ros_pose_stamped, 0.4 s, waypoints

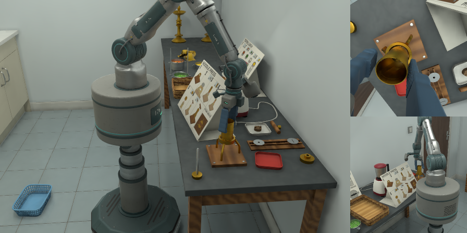R 546 -137 148, 0 0 -100, 32 95 0, 62. Base. Camera 699 -1405 825, -27 85 -45, 95 30 -1
pose: {position: {x: 0.5464, y: -0.1368, z: 0.1481}, orientation: {x: 0.164, y: 0.986, z: 0.001, w: 0.000}}
gripper: {position: 0.0624}
base: {forward: 0.0000, left: 0.0000, turn_left: 0.000}

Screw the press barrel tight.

pose: {position: {x: 0.5261, y: -0.1390, z: 0.1477}, orientation: {x: -0.221, y: 0.975, z: 0.004, w: 0.001}}
